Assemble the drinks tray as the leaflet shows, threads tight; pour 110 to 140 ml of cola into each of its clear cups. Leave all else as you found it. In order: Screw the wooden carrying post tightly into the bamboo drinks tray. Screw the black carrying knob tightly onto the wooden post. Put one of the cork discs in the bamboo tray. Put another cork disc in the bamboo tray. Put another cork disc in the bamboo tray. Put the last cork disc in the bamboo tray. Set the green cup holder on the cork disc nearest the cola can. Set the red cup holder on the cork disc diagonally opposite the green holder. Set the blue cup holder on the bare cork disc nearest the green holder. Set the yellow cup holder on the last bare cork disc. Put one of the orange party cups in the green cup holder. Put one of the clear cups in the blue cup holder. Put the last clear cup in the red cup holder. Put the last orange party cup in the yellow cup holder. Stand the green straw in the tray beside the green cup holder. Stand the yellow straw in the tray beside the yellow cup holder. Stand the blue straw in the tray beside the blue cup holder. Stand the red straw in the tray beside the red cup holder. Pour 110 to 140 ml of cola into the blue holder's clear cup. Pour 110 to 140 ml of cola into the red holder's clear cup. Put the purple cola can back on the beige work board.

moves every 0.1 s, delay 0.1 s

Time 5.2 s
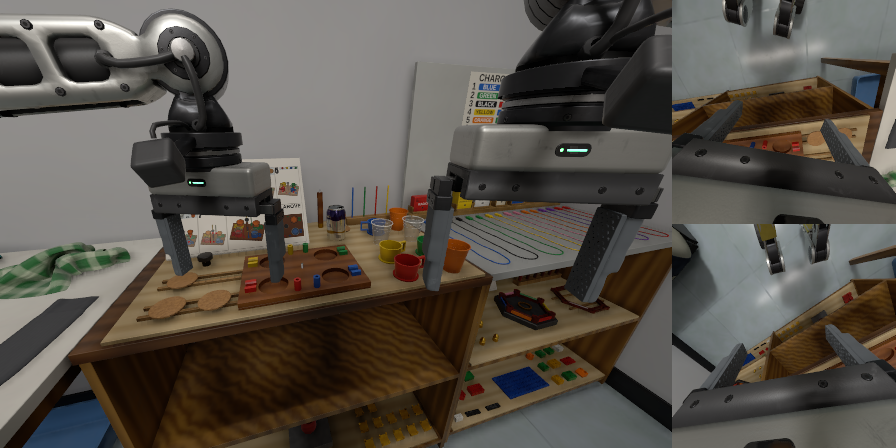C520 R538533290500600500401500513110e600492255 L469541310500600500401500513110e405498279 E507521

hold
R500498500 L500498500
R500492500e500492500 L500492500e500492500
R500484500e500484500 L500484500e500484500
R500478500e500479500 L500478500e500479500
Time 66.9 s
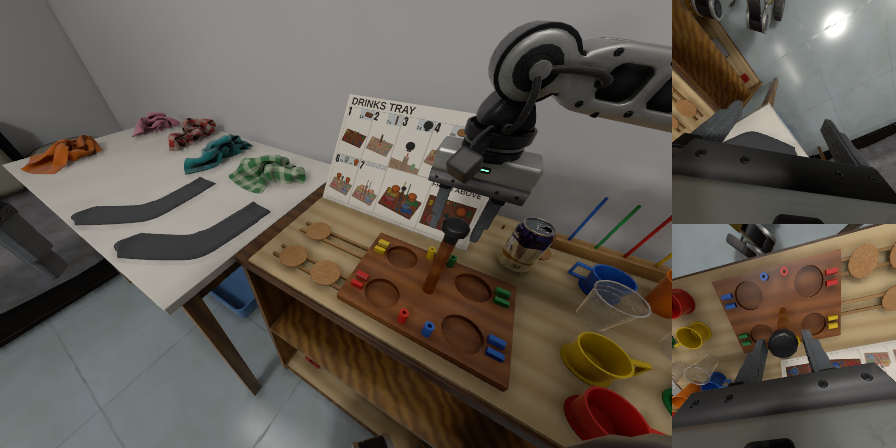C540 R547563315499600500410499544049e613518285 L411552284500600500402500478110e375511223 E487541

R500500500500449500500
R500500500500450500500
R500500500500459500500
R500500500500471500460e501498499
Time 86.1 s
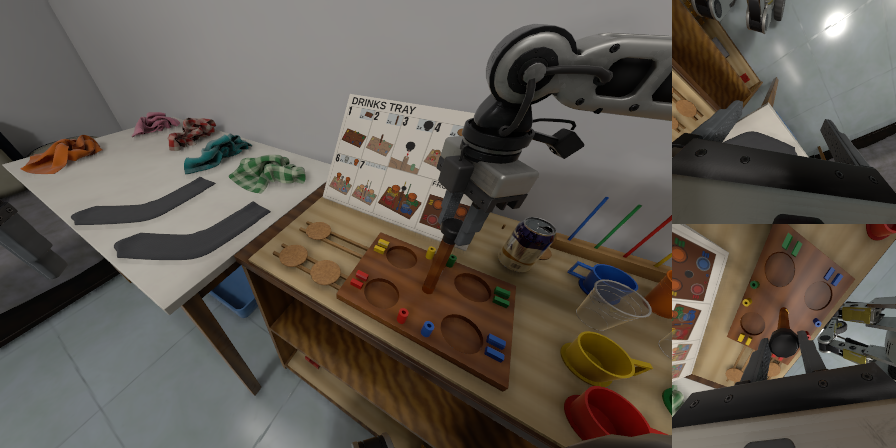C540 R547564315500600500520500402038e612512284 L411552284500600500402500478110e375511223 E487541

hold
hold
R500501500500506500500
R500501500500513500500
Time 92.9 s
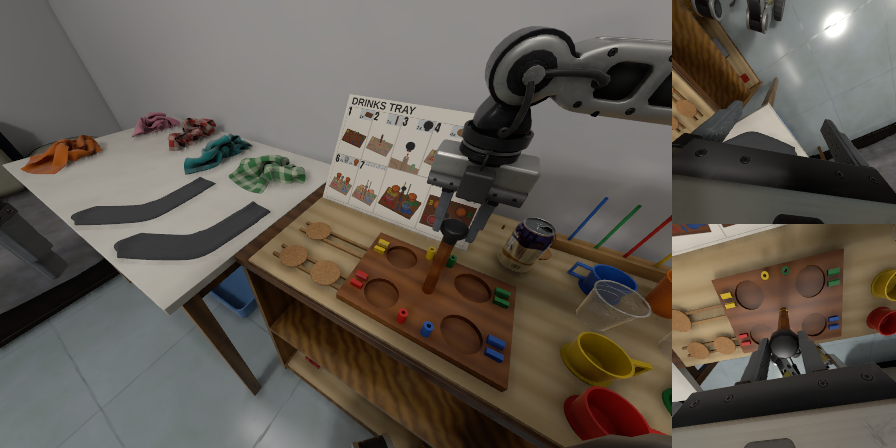C540 R547564315500600500585499447038e612514285 L411552284500600500402500478110e375511223 E487541

R500500501500509500500
hold
hold
hold
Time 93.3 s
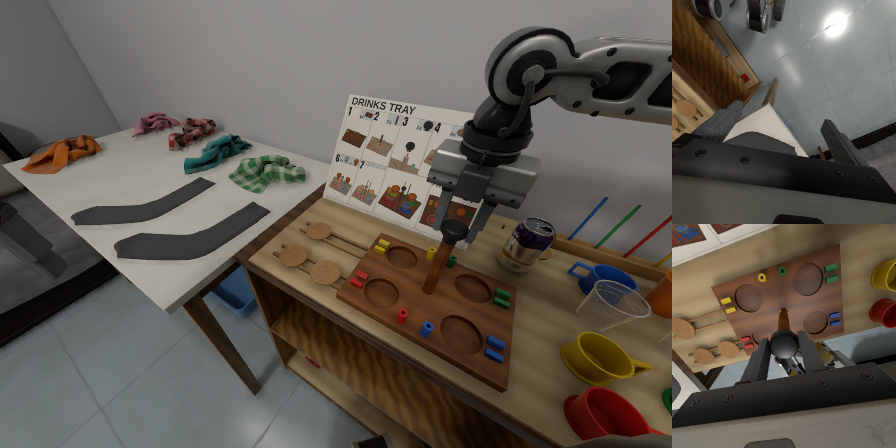C540 R547564315501600500581499441038e612514285 L411552284500600500402500478110e375511223 E487541

hold
hold
R500500500500509500500
R500500500500516500500
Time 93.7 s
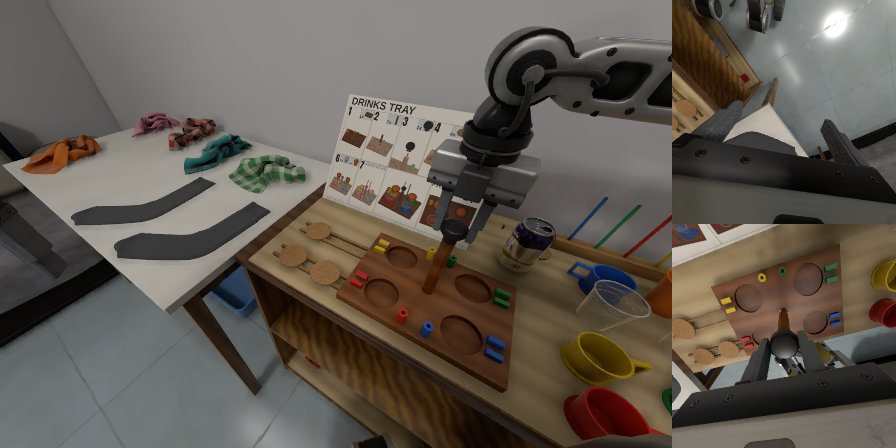C540 R547564315501600500580499440038e612514285 L411552284500600500402500478110e375511223 E487541

R499500500501519500500e500495498
R499500501501518501500
R498500501500512501500
hold
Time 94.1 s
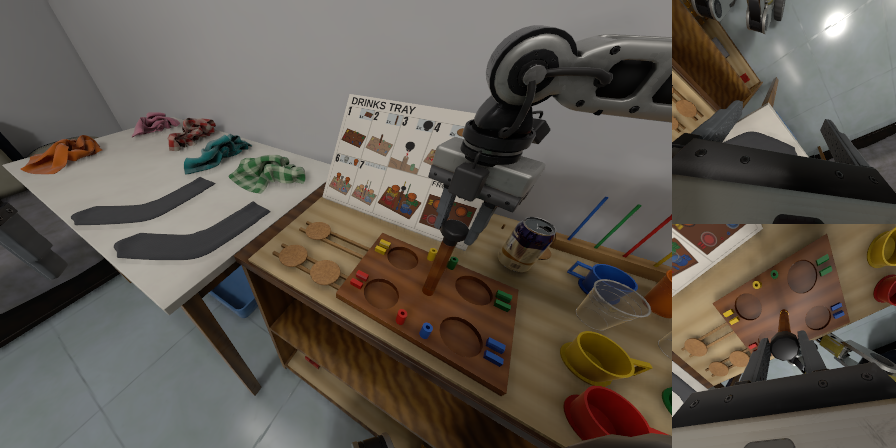C540 R548564315501600500566499425038e612512284 L411552284500600500402500478110e375511223 E487541

hold
hold
hold
R499500500500500500500
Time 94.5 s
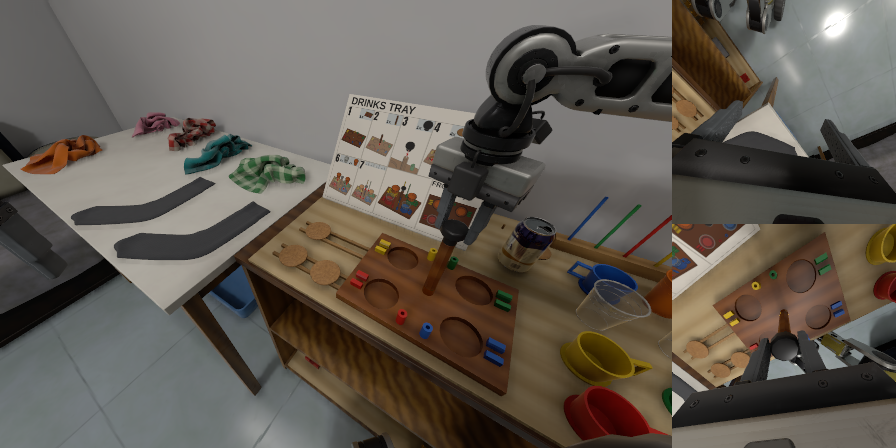C540 R548564315501600499565499424038e612512284 L411552284500600500402500478110e375511223 E487541

hold
hold
hold
R500500500
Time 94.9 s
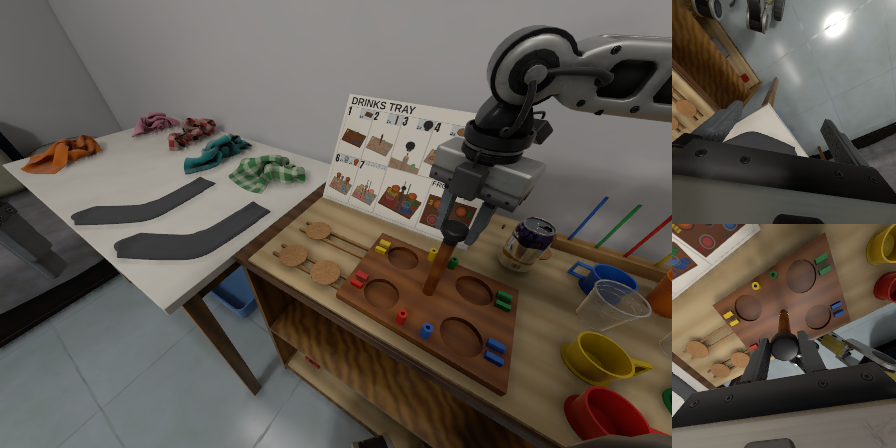C540 R548564315501600500565499424038e612513284 L411552284500600500402500478110e375511223 E487541

hold
hold
hold
R499500500500500500514
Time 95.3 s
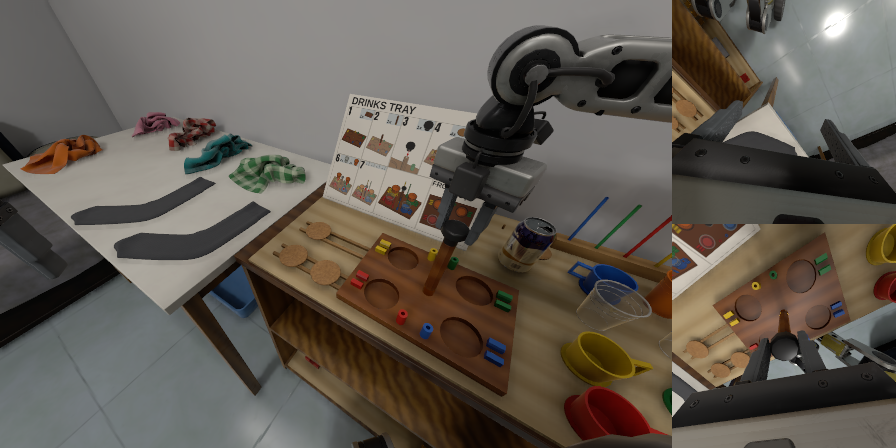C540 R548564315501600500565499424038e612513284 L411552284500600500402500478110e375511223 E487541

hold
R500500500
hold
hold
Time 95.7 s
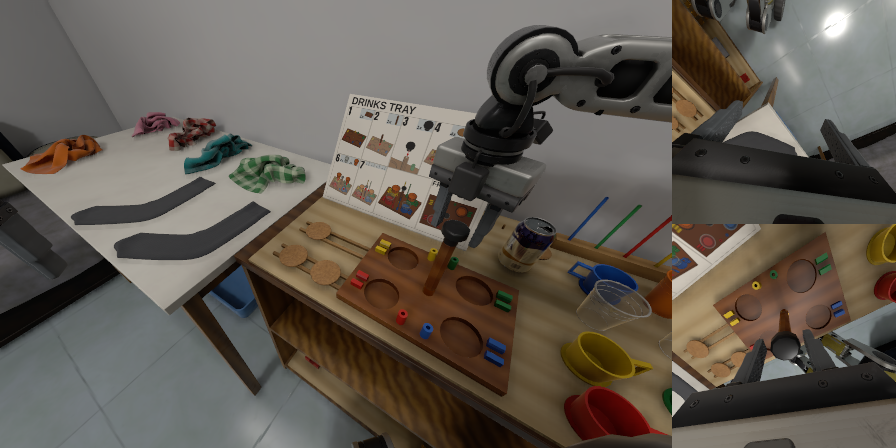C540 R548564315501600500565499424052e612513284 L411552284500600500402500478110e375511223 E487541

hold
R499493500500503501500
R498485501500503501532
R497477502500499500500
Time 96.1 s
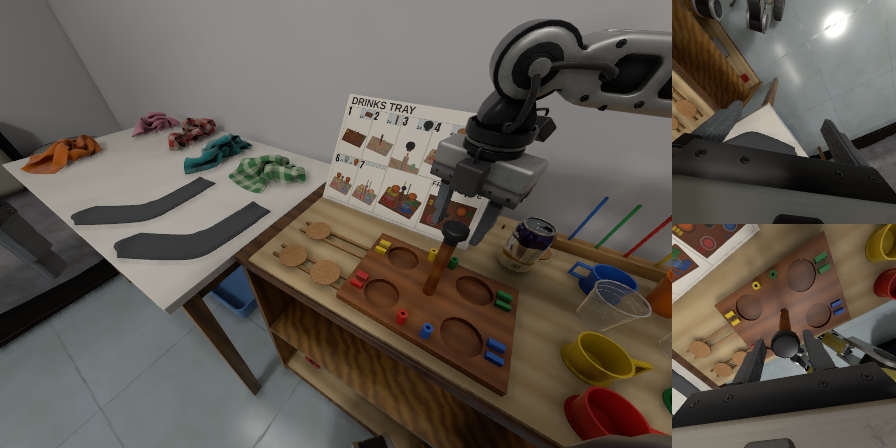C540 R548562315500600500563500422053e612512284 L411552284500600500402500478110e375511223 E487541

R494474504500494500500
R487482510500491500500
R479494517500487500500
R471506523500481500500
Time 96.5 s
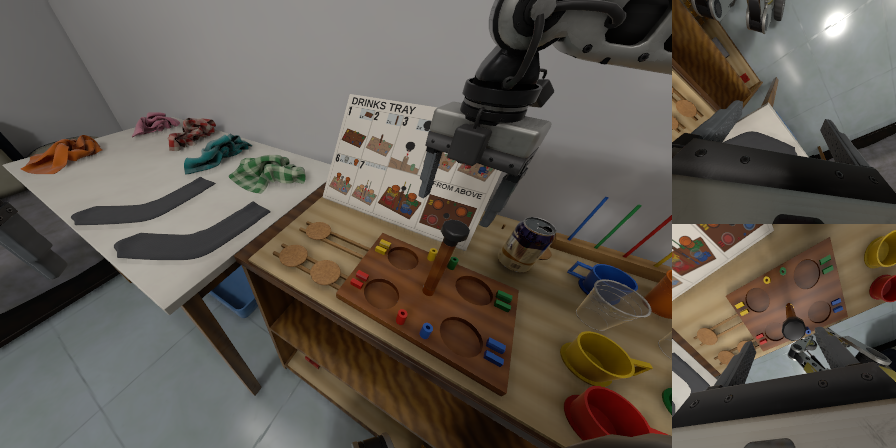C540 R543553318500600500570500429084e609508286 L411552284500600500402500478110e375511223 E487541

R465513528500475500500
R461517531501470500500e463497528
R459518532501467501500
R460518532500465501500
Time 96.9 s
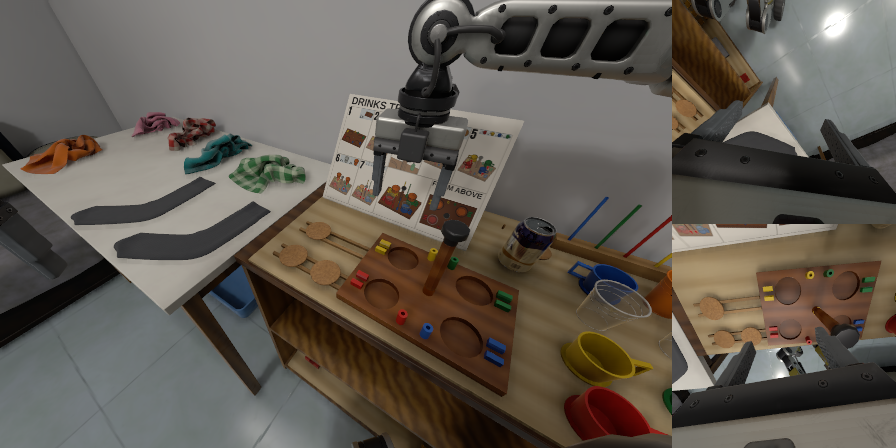C540 R528559331500600500593499462084e595506298 L411552284500600500402500478110e375511223 E487541

R460518532500464500500
R460518532501463500500
R460518532501463501500
R460520532501463501500
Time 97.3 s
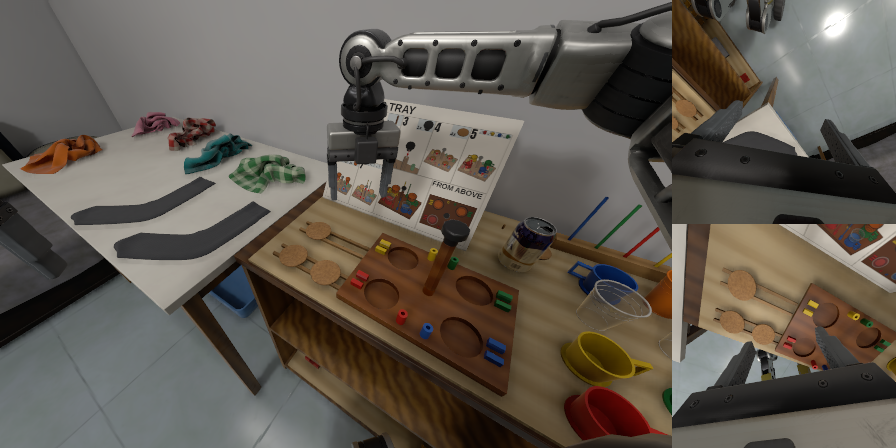C540 R510566344501600499599500516084e575510309 L411552284500600500402500478110e375511223 E487541

R461523531501464501500
R465529528501467501500
R471536524501471500500
R481540517501476500500
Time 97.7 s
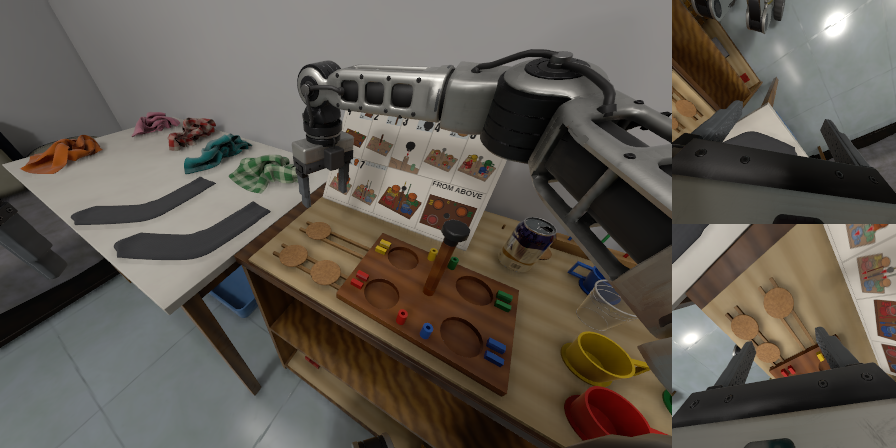C540 R494578357500600499578501563084e554519314 L411552284500600500402500478110e375511223 E487541

R489538510501482500500
R496529505501488500500
R498519502501493501500
R500509501
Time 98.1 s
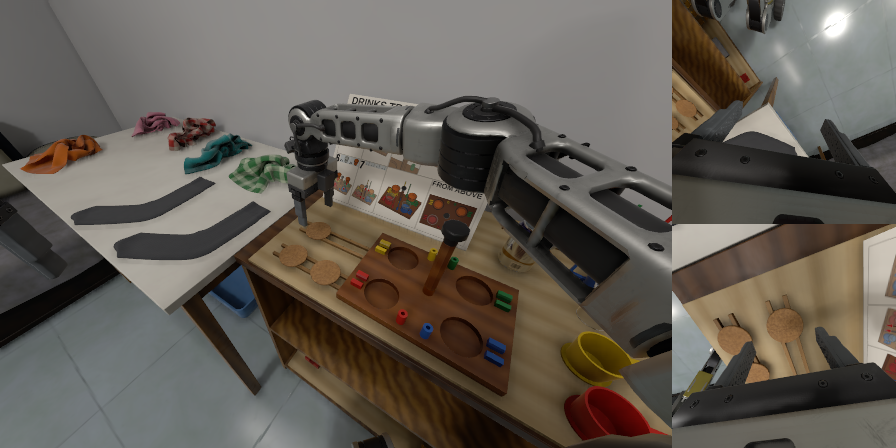C540 R490592361500600499560500580084e543528314 L411552284500600500402500478110e375511223 E487541

R501503501500500500500
R500500500
hold
hold
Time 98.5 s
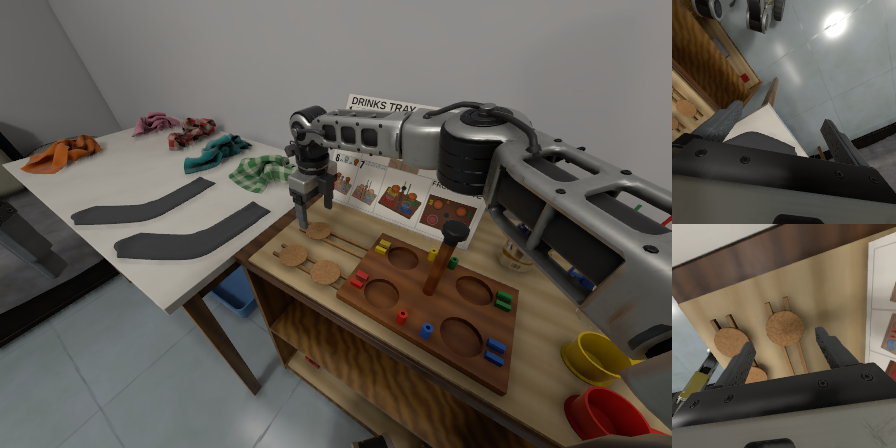C540 R490594361500600499559500581084e543530314 L411552284500600500402500478110e375511223 E487541

hold
R501506500500499500500
R501512499500497500500
R501519499
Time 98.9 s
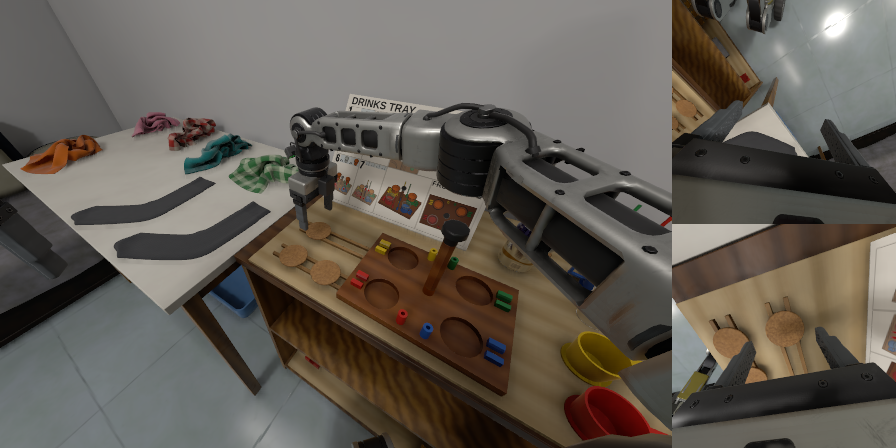C540 R490595361500600499558500581084e543530314 L411552284500600500402500478110e375511223 E487541

R501522500500499500500
R501520500500499500500
R500514500
hold
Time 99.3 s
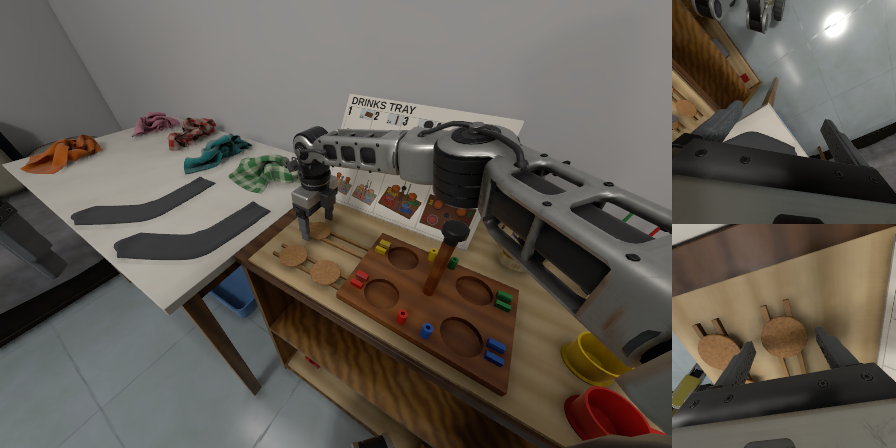C540 R490604361500600499556500583084e543535314 L411552284500600500402500478110e375511223 E487541

R500502500
hold
R500500500500500500474
hold
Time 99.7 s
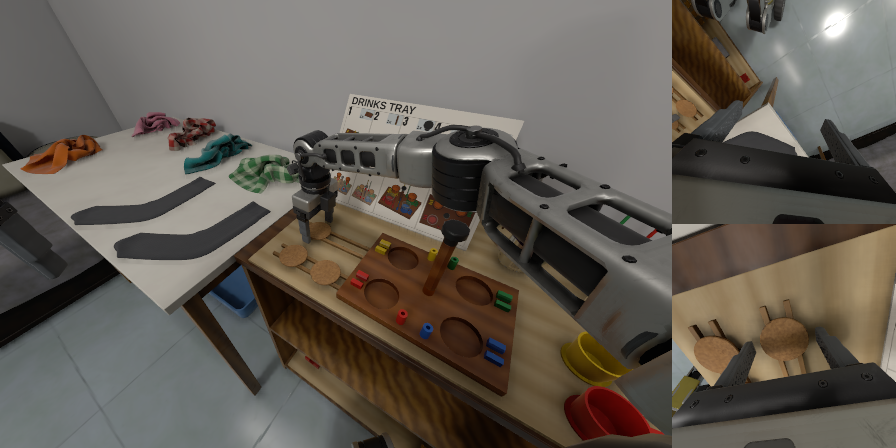C540 R490605361500600500556500583081e543536314 L411552284500600500402500478110e375511223 E487541

hold
hold
hold
hold
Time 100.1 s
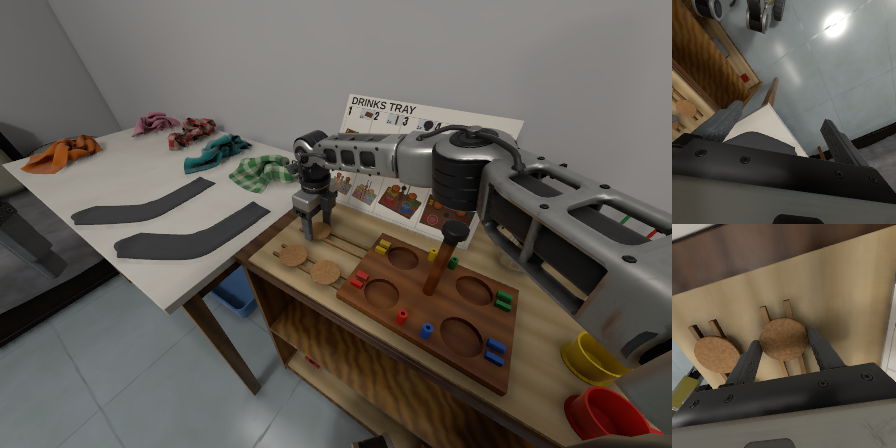C540 R490605361500600500556500583065e543536314 L411552284500600500402500478110e375511223 E487541

R500493500500500500490
R501485499
R509479496500498500500
R518479492500497500500
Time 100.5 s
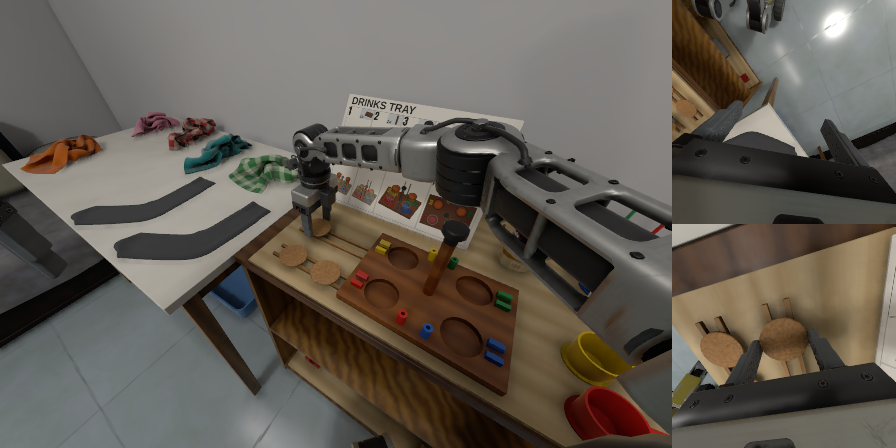C540 R491600360500600500556500583064e544534314 L411552284500600500402500478110e375511223 E487541

R531486486500496500500e542484502
R542495479499494500500e552487499
R548500476499492500500e557491494
R551502475499491499500e556493489
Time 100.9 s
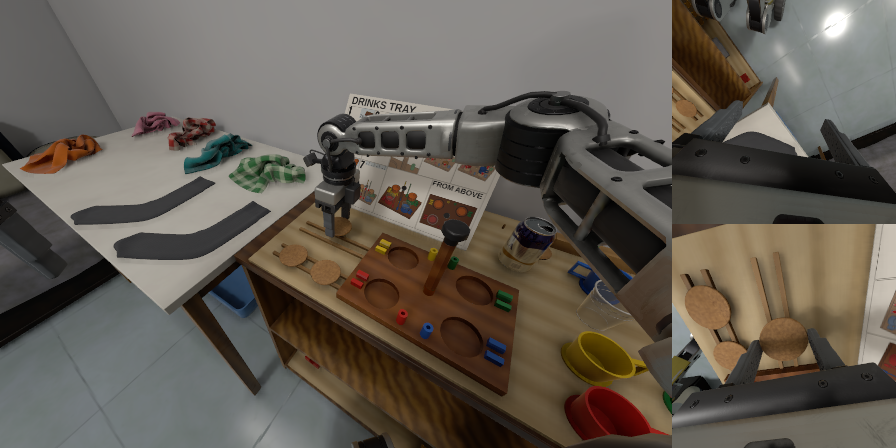C540 R505595353500600500549500587064e561527314 L411552284500600500402500478110e375511223 E487541

R551502475499491499500
R550502475499492500500
R548502476499493500500
R543502478499495499500
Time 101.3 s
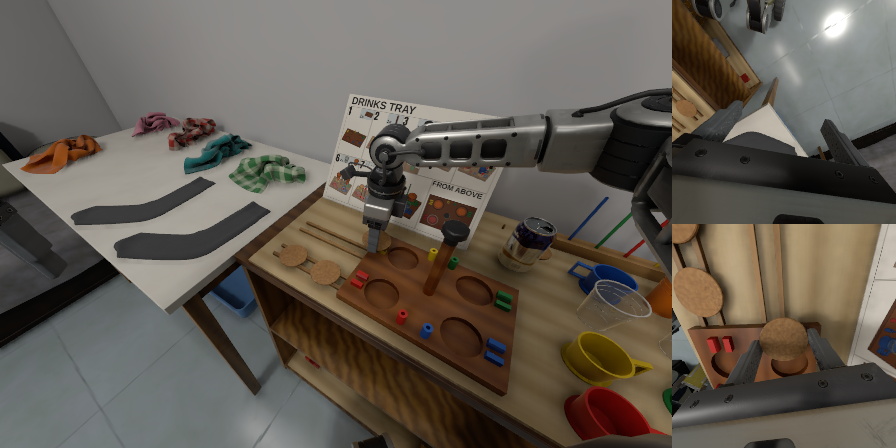C540 R527596342500600500538500593064e585525308 L411552284500600500402500478110e375511223 E487541

R532502485500497499500
R520501491500498500500
R509500496
hold
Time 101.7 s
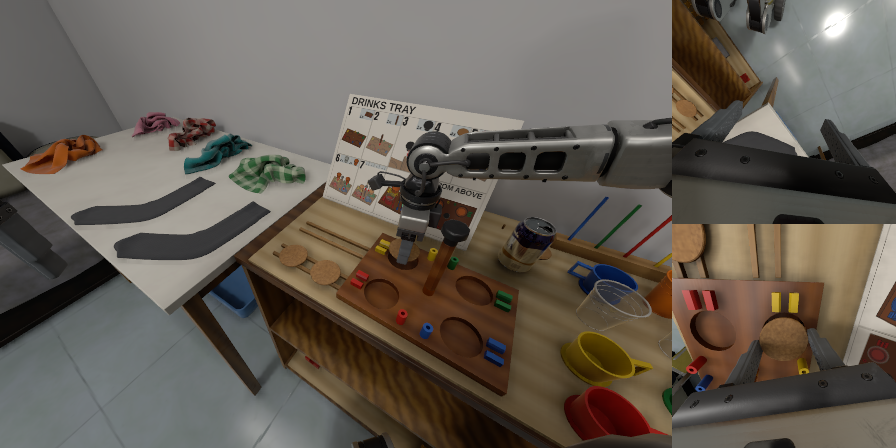C540 R539597336500600500533500594064e599525300 L411552284500600500402500478110e375511223 E487541

R500500500
hold
hold
R500504500
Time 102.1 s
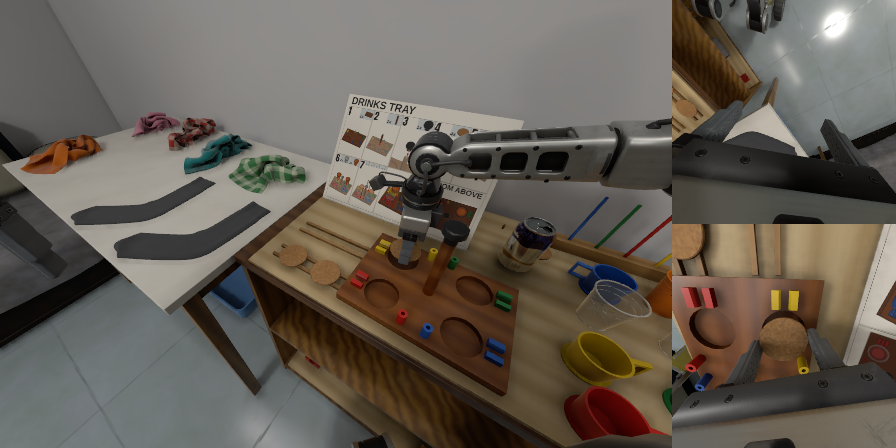C540 R539597336500600500533500594064e600525300 L411552284500600500402500478110e375511223 E487541

R500508500
R501511500
R501512500
R500511500
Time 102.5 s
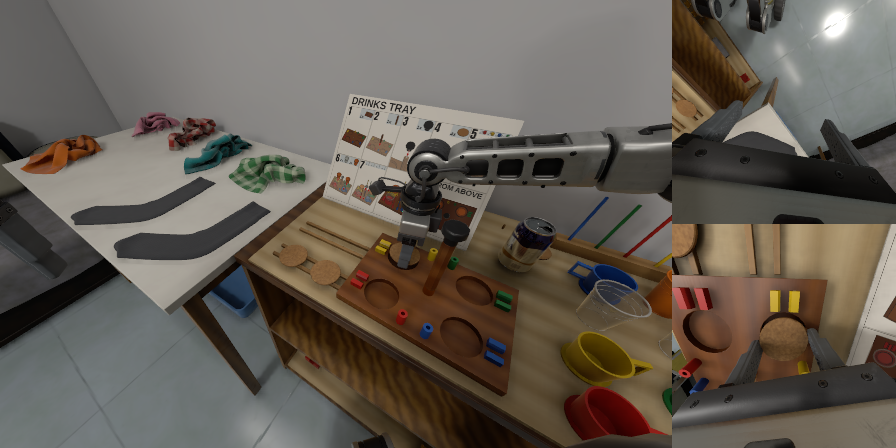C540 R540600336500600500533500594064e599527300 L411552284500600500402500478110e375511223 E487541

R500507500500500500512
hold
R500501500
hold
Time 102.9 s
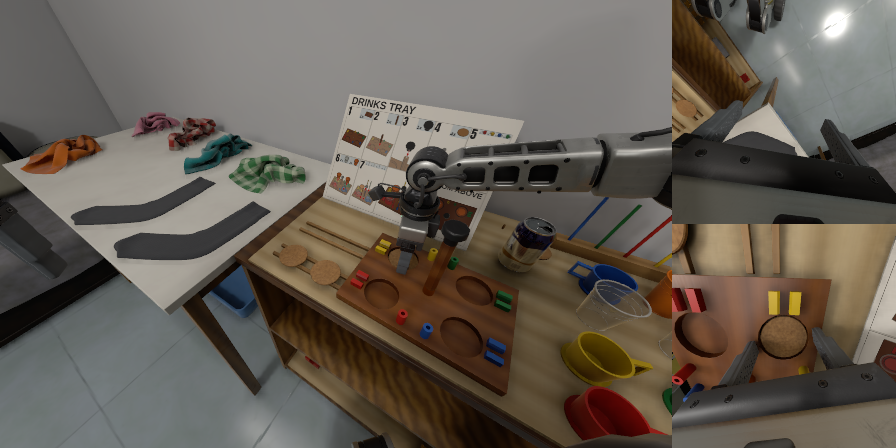C540 R540603336500600500533500594076e599528300 L411552284500600500402500478110e375511223 E487541

hold
hold
R500492500500500500504
R500483500500499500508
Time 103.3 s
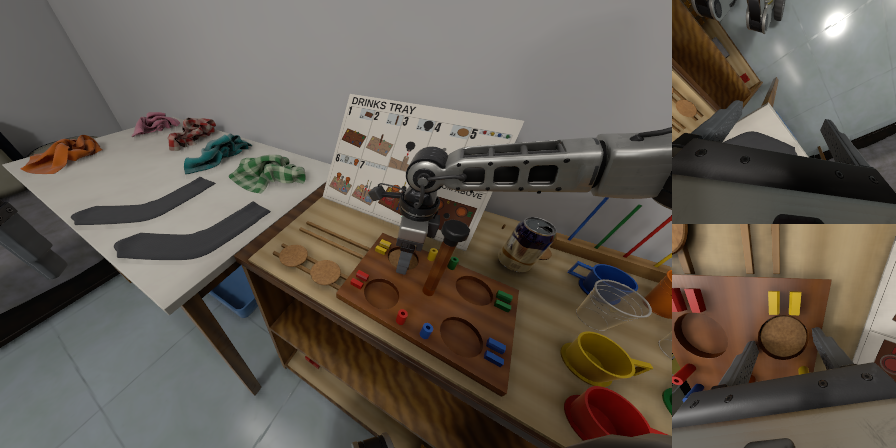C540 R540603336500600500533500594079e599528300 L411552284500600500402500478110e375511223 E487541

R500469500
R501457500500499500500e504481495
R507450500500498500500
R515449502500497500500
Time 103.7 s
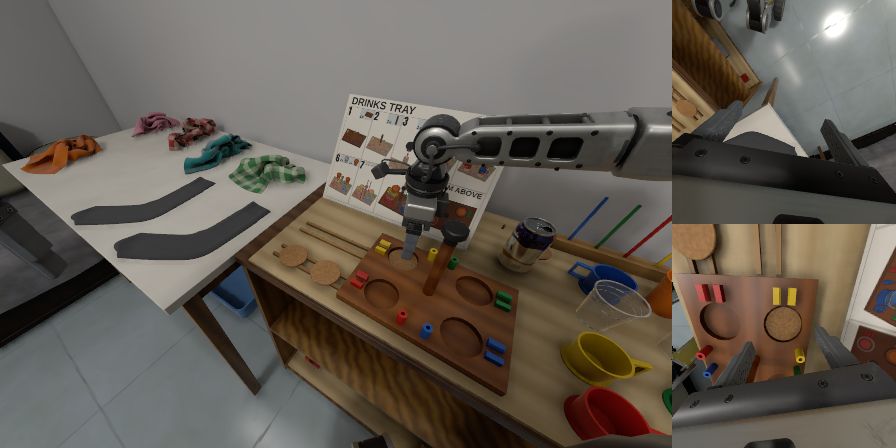C540 R540587336500600500532500595084e600523299 L411552284500600500402500478110e375511223 E487541

R528456504499496500500
R540466505499496500500
R549480506500496500500
R554491507500496500500
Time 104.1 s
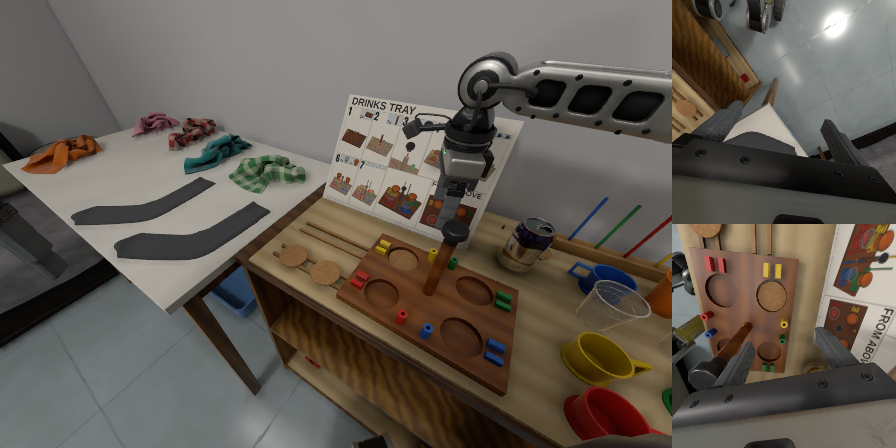C540 R554570338499600500526500597084e607519292 L411552284500600500402500478110e375511223 E487541

R556497507500496499500
R556499507500496499500
R556500507500496499500
R556501507500496499500
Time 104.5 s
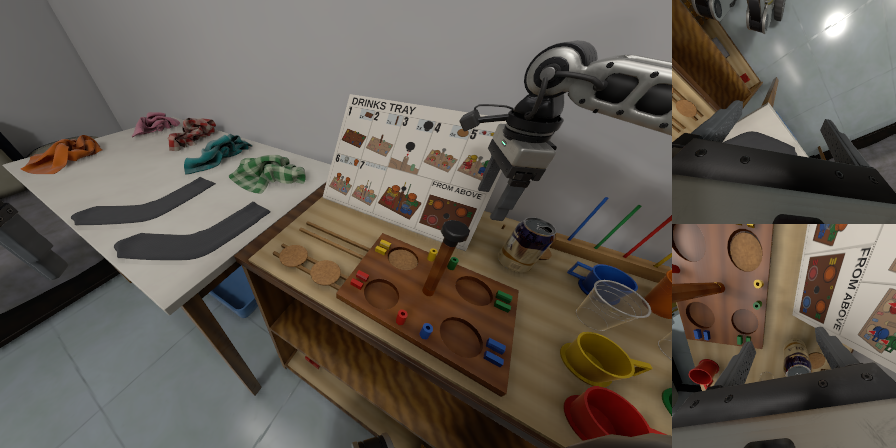C540 R579568341500600500520500598084e616522281 L411552284500600500402500478110e375511223 E487541

R556501507500496500500
R556502507500496500500e506501489
R555507507500496499500
R552514507501496499500
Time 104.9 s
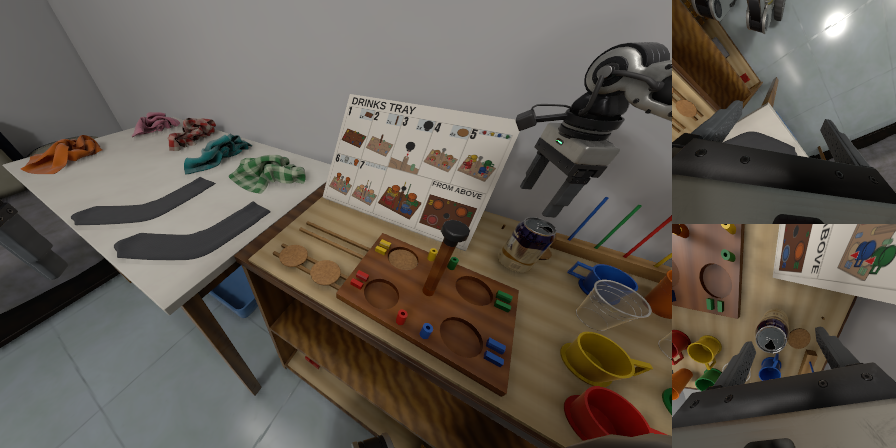C540 R604569344499600500514501599084e620524275 L411552284500600500402500478110e375511223 E487541

R544528506500497499500
R535539505500497499500
R521545503500497499500
R509545501501498500500
